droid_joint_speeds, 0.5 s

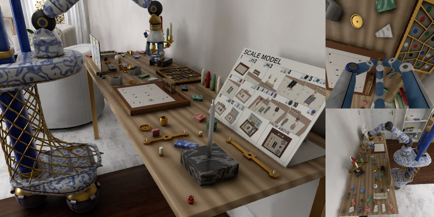R joints 8 48 -22 79 18 57 -18, 566 -218 906, 1 0 -100, 97 -25 1, 16, tips 0 -16 147, 14 8 147, -14 8 146. Torso joints 537. Base. Camera 58 -1514 1231, 35 84 -40, 92 -39 0

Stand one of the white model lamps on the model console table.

[0.00, -0.01, 0.00, 0.01, 0.00, 0.00, 0.00, 0.99, 0.000, 0.000, 0.000, 0.000, 0.000, 0.000, 0.000, 0.000, 0.000, 0.000, 0.004, -0.060, 0.000]
